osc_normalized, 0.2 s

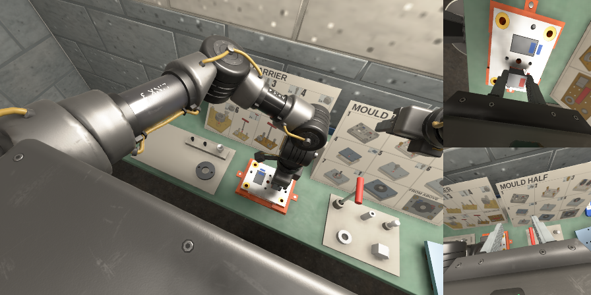R 511 -200 364, 57 3 -82, 6 -100 0, 60. L 445 -23 67, 0 2 -100, 100 -1 0, 37. Base. Head 25 58. Camera 113 28 732, 48 22 -85, 42 -91 0

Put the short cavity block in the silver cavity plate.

[0.000, 0.000, 0.000, 0.000, 0.000, 0.000, -0.09, 0.000, 0.000, 0.000, 0.000, 0.000, 0.000, 0.56, 0.000, 0.000, 0.000, 0.000, 0.000]
